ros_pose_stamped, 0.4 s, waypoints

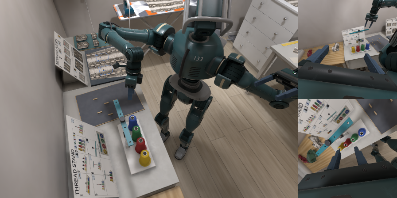R 444 -102 395, 27 7 -96, -80 -53 -27, 42. L 172 385 550, 78 -54 -33, -63 -68 -38, 110. Base. Camera 830 314 1080, -48 -38 -79, -63 77 1
right_pose: {position: {x: 0.4438, y: -0.1023, z: 0.3947}, orientation: {x: -0.868, y: 0.475, z: -0.105, w: 0.097}}
right_gripper: {position: 0.0424}
left_pose: {position: {x: 0.1718, y: 0.3854, z: 0.5498}, orientation: {x: 0.711, y: -0.397, z: 0.577, w: 0.055}}
left_gripper: {position: 0.1100}
base: {forward: 0.0000, left: 0.0000, turn_left: 0.000}

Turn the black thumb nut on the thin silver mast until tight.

right_pose: {position: {x: 0.4305, y: -0.1062, z: 0.3954}, orientation: {x: -0.886, y: 0.435, z: -0.120, w: 0.110}}
left_pose: {position: {x: 0.1719, y: 0.3856, z: 0.5496}, orientation: {x: 0.711, y: -0.397, z: 0.577, w: 0.055}}
base: {forward: 0.0001, left: 0.0003, turn_left: 0.001}
